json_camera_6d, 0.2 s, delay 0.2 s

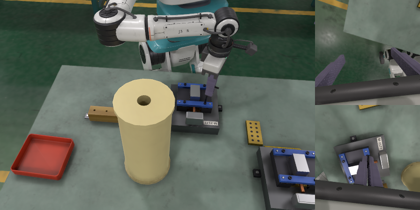R 175 -47 886, 0 65 76, -46 68 -58, 4. L 605 -295 904, 0 65 76, -94 26 -22, 128. Base. Camera 790, 0 -65 -76
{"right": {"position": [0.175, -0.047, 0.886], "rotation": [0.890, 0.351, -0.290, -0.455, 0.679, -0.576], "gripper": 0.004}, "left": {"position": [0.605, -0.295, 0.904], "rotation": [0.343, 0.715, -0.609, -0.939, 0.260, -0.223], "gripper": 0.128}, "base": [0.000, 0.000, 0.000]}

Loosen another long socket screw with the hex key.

{"right": {"position": [0.175, -0.050, 0.882], "rotation": [0.886, 0.356, -0.296, -0.463, 0.676, -0.574], "gripper": 0.000}, "left": {"position": [0.605, -0.295, 0.904], "rotation": [0.343, 0.716, -0.609, -0.939, 0.260, -0.223], "gripper": 0.128}, "base": [0.000, 0.000, 0.000]}
